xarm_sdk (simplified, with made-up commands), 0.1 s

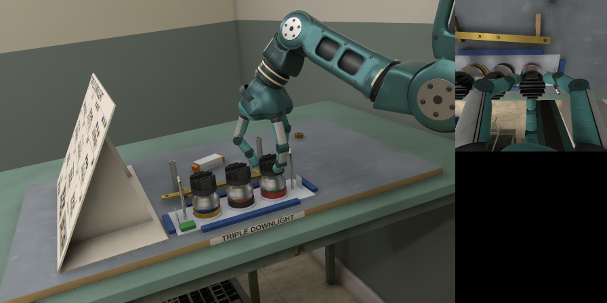R 381 204 917, 2 0 -100, -36 -93 -1, 46, tips 0 -29 152, 28 16 152, -28 16 152. Base. Camera -315 391 1219, 92 -14 -36, -19 -97 -11
arm.set_servo_cartesian([381.3, 204.4, 917.0, -179.4, -1.2, -21.2])
arm.set_gripper_position(264)
arm.move_thumb(0.0, -28.8, 152.3)
arm.move_index(28.0, 16.1, 152.3)
arm.move_middle(-28.2, 16.3, 151.9)
base.move(0.0, 0.0, 0.0)

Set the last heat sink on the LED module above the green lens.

arm.set_servo_cartesian([381.3, 204.4, 917.8, -179.4, -1.2, -21.2])
arm.set_gripper_position(290)
arm.move_thumb(0.0, -32.0, 152.3)
arm.move_index(30.6, 17.7, 152.3)
arm.move_middle(-31.3, 17.9, 151.9)
base.move(0.1, 0.0, 0.0)
